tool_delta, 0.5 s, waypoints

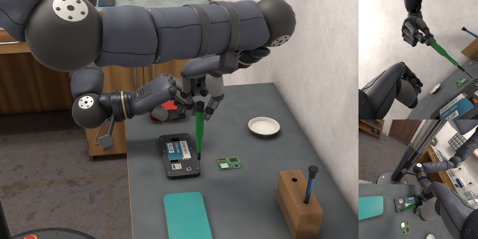R 36 462 719, -2 100 5, -85 -4 52, 2, tips 16 35 124, 17 59 125, 6 45 63, -10 43 56, -22 42 50. L 33 531 831, 85 49 19, -51 86 6, 0, tips 21 -44 80, 18 -48 125, 6 -43 74, -10 -40 67, -22 -39 60. Base. Camera 1489, 0 56 83, 100 1 0

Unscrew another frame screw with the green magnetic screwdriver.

R500499502500500500498t502526489i504475488m500500500r500499500l500500500 L500500500t500500499i500500500m500500500r500500500l500500500 B500500500
